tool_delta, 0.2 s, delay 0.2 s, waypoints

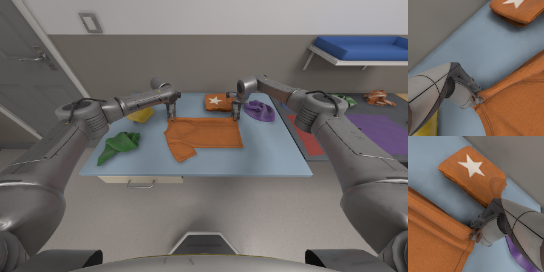R 189 558 648, 0 94 -34, 0 34 94, 0, tips 17 39 134, 26 53 135, 7 54 136, -11 51 132. L -194 558 648, 0 94 -34, 0 -34 -94, 0, tips 16 -38 135, 25 -54 136, 9 -55 135, -11 -52 132. Base. Head 0 48. Camera 1342, 0 75 67, 100 0 0

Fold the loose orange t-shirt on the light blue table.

R500500497t500504497i499508499m499511499r500514500 L500499498499500500500t499495496i500493499m498490499r499481501 B500500500
